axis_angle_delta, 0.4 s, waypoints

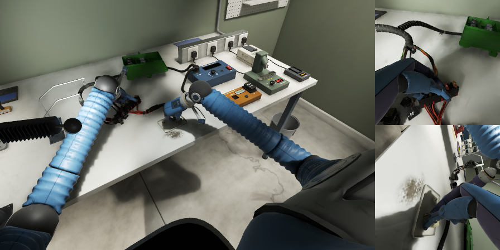R 643 -333 19, 39 -17 -91, 39 92 0, 11, tips 15 14 145, 16 43 141, 6 36 76, -9 33 64. L 858 -209 42, 11 -64 -76, -83 -48 28, 11, tips 17 -21 145, 15 -58 142, 6 -36 72, -9 -34 62. Camera 67 -47 637, 59 -37 -72, -53 -85 0

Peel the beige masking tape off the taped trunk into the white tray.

right position: 0.0 0.0 -0.1; rotation: 0.89 0.43 0.16 0.1; gripper: 1.2; thumb: 0.0 -0.1 0.0; index: 0.0 0.1 0.0; middle: 0.0 0.0 -0.1; ring: 0.0 0.0 0.0
left position: 0.0 0.0 0.0; rotation: -0.64 0.32 -0.70 0.1; gripper: 0.0; thumb: -0.1 -0.5 0.0; index: 0.1 0.6 -0.2; middle: 0.0 0.0 -0.2; ring: 0.0 0.0 0.0
